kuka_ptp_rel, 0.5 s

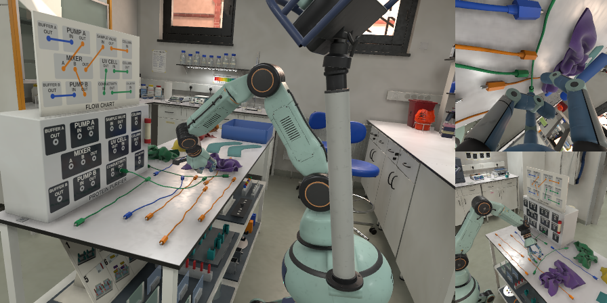R joints 5 17 107 -52 58 123, 429 -209 42, -5 -68 -73, -4 -73 68, 38, tips 0 28 103, 23 14 146, -23 13 146. Torso joints 145. Base. Camera 10 928 455, 27 -93 -25, -95 -29 8

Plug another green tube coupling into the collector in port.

GRIP(31.3)
SET_index({index_x -3.9, index_y -3.1, index_z 0.1})
SET_middle({middle_x 5.1, middle_y -1.4, middle_z 0.8})
